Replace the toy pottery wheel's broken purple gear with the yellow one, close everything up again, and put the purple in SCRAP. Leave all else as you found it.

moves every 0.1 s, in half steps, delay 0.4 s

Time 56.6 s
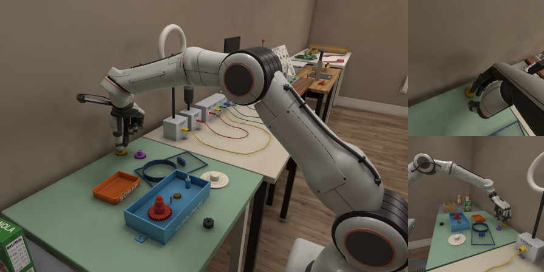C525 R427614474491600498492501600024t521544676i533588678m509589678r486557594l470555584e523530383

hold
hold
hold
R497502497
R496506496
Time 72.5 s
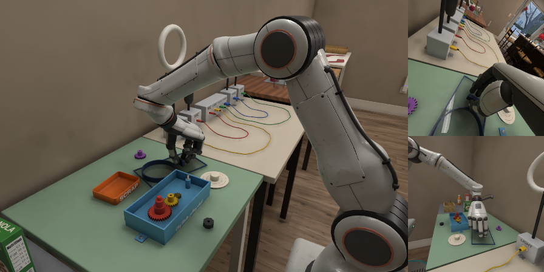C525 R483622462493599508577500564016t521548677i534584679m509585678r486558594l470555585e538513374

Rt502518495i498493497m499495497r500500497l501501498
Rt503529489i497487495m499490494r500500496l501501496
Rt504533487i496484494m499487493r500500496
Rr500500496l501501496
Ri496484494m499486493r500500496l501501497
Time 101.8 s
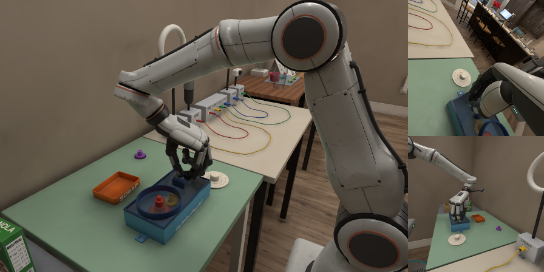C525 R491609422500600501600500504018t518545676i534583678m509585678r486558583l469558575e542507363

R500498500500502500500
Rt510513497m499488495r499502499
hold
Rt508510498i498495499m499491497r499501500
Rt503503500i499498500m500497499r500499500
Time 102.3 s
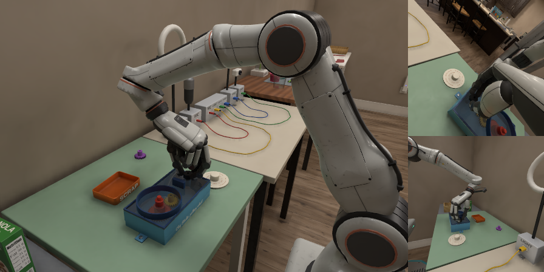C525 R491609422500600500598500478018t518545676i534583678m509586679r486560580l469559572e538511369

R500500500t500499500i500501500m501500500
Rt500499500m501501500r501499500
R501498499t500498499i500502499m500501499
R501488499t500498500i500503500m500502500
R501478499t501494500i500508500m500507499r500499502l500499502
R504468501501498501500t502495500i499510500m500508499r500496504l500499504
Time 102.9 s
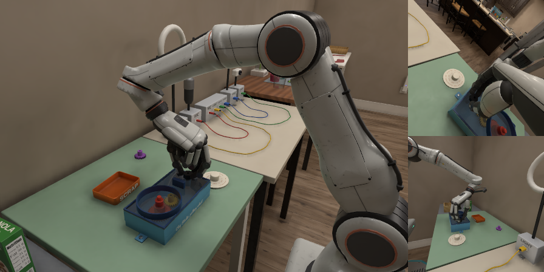C525 R491609422500600500597500478020t518544676i534583678m509587679r486560580l469559572e538511370

R511468506500492500500t503497500i499507500m500505499r499498509l501496506
R532486521501482499500r499499506l501498507
R552508536503470500500m499499500r500500505l501499503
R563524542503460500500r500500503l501500502
R565534543503454500500r500500503l501500502
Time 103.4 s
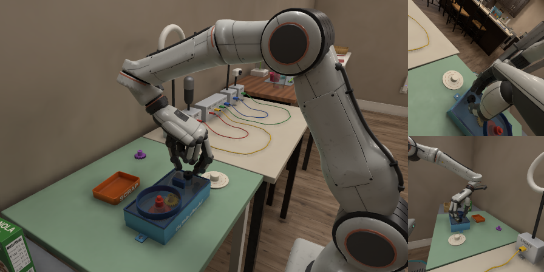C525 R491604422500600500598501479035t519538676i534593678m510595678r487558583l468558575e539510369

R558540539503456500500r500500503
R551540532503464500500r500500503l500500502
R538532524504476499500r500500503l500500503
R524522516503486500500
R513510507503494500500
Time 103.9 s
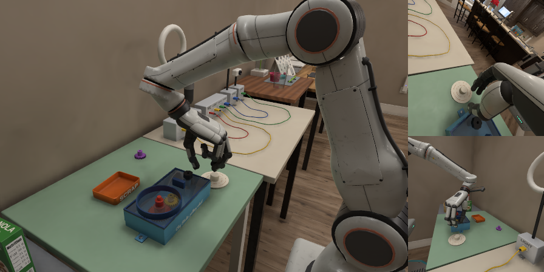C525 R505609432499600501599501512035t521538676i533594678m509595678r486557590l470556581e548505365

Rl501500501
hold
hold
hold
R501504501
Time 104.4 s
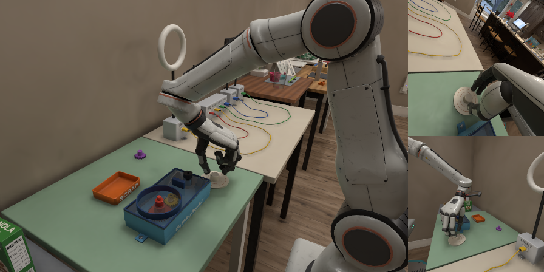C525 R513615437499600503596500529035t521538676i533594678m509595678r486557594l469556584e553503363

R500506503
R500506503
R500506503
R500506503
R499506504
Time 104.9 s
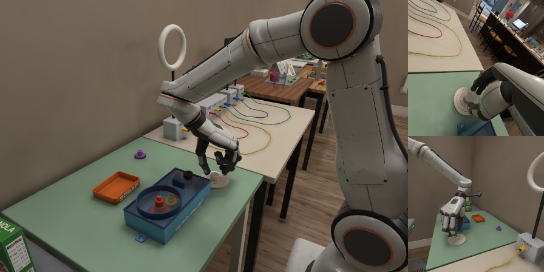C525 R512616438499600503596500529035t521538676i533594678m509595678r486557594l470556584e553503363

R499506504
R501508504
R501506504
R500506503
R500506500
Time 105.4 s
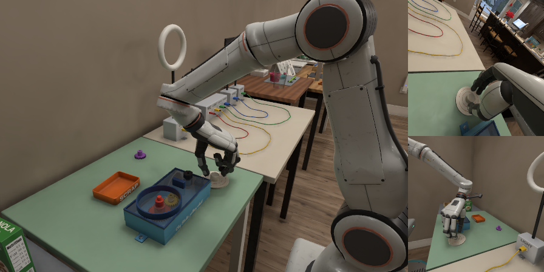C525 R512618439499600503596500529035t521538676i533594678m509595678r486557594l470556584e551504365

R501506499
R501506499
R501508499
R503508500
R503506500
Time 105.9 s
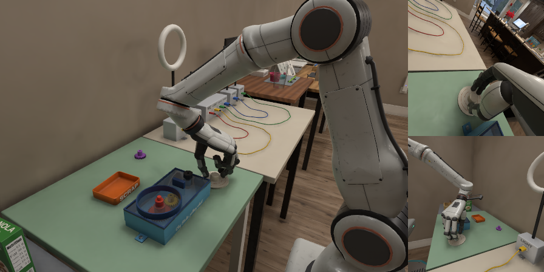C525 R512620440499600503596500529035t521538676i533594678m509595678r486557594l470556584e550504366

R501506499
R501506499
R501498499t501500500
Rt501506499i500498499m500497499r500500498l500500499
Rt502511498i499495499m500494498r500500496l500500496
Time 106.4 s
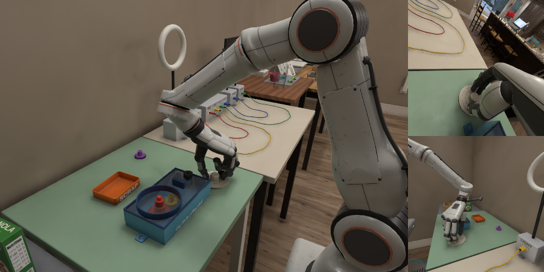C525 R512623440499600503596500529035t521538676i533594678m509595678r486557594l470556584e550505366

Rt501513497i499494499m500493498r500500496l501500496
Rt501510498i499495499r500500496l501501496
Rt500507498i500496499m500495499r500500496l501501496
Rt500509498i500495499r500500496
R503498500t501513496i500493498m500493497r500501496l500501497
R504496501t501514496m500493497r500501496l500501497
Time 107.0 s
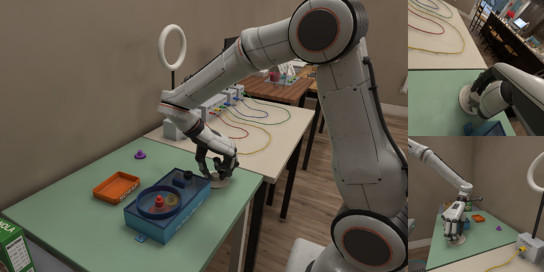C525 R512623440499600503596500529023t522547675i533590677m509590676r486557590l470556581e550505366

Rt501516495i499492498m500491497r499501496l500501497
Rr499501496l500501497
hold
Rm500491497r500502498l500501498
R501496499
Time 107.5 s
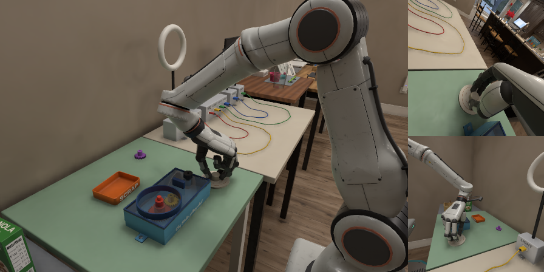C525 R512622440499600503596500529020t522548675i534589677m509589676r486558585l470558576e550505366

R501486499
R501474499i499492498r499502499
R500462500500498500500
R497452497
R487434484500496500500
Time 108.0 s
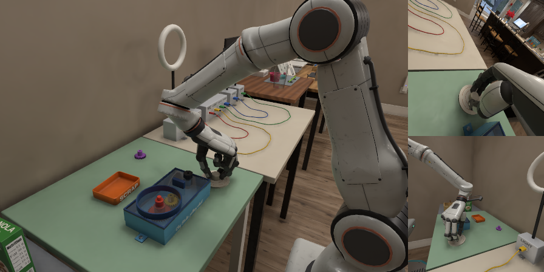C525 R512622440499600503596500529020t522548675i534588677m509589677r486560580l469559572e550505366

R476424470500492500500
R465430453500490500500
R455444440500490500500
R445458430500490500500
R440468425499488499500t501517495i498492498m499490496
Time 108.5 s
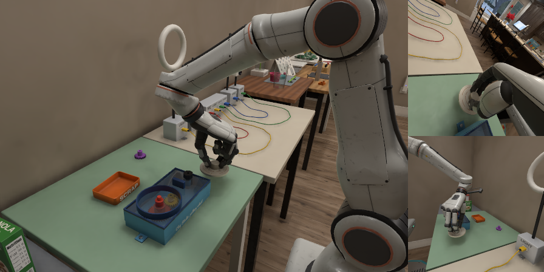C525 R510608438499600503595500531020t522548675i534588677m509589677r485561580l469559572e554502362

R440480425499488499500
R438488423499488501500
R438494420499488501500
R438498420499488501500
R438506423499488501500
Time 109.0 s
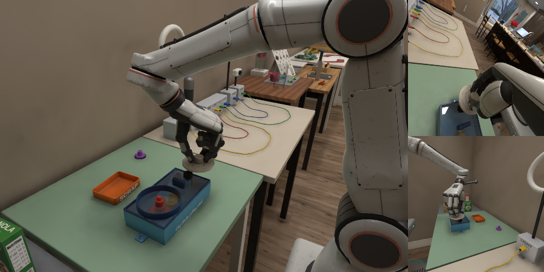C525 R496595420499600504591499541019t522548675i534588677m509588677r485561580l469559572e556500354

R443514427499490501500
R454518442
R468522459497496500500
R486524480
R497524494
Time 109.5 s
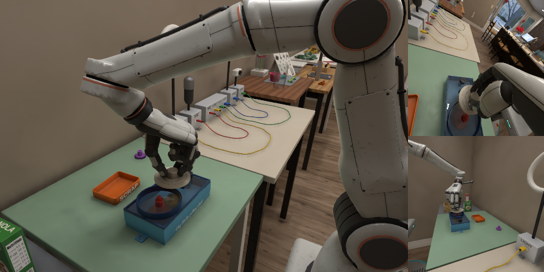C525 R479595398499600504586499550019t522548675i533588677m509588677r485561580l469559572e550501350

R503514500
hold
hold
hold
R503500500
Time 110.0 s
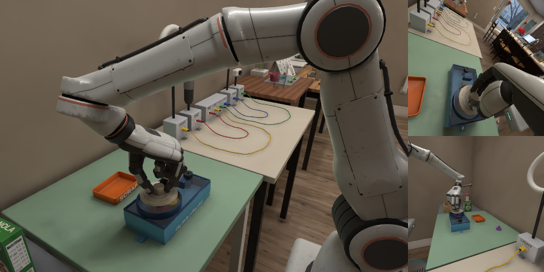C525 R473601391499600503585499553019t522548675i533588677m509588677r485561580l469559572e544504349

hold
hold
R501500501
R501504501
R503508500
R503508500
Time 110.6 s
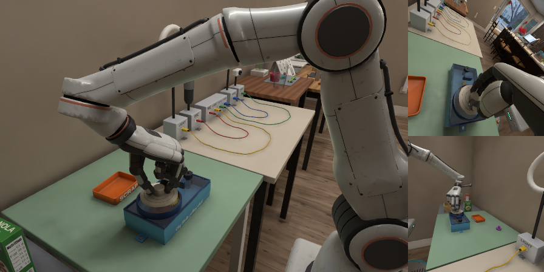C525 R473601391499600503585499553019t522548675i533588677m509588677r485561580l469559572e544504349

R503508500
R503510500
R503512500
R501514501
R503516500
